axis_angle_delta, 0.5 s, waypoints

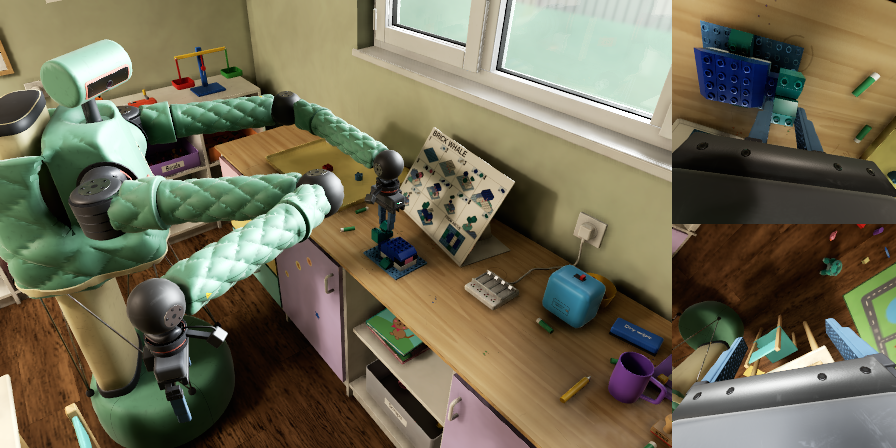R 259 -764 958, 0 0 -100, 0 -100 0, 110. L 846 -188 814, 0 0 -100, -35 94 0, 30. Camera 420 -1374 1712, 18 79 -58, 97 -24 -3

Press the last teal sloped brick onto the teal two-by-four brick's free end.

right position: 0.0 0.0 0.0
left position: -0.1 0.0 -1.2; gripper: 0.0
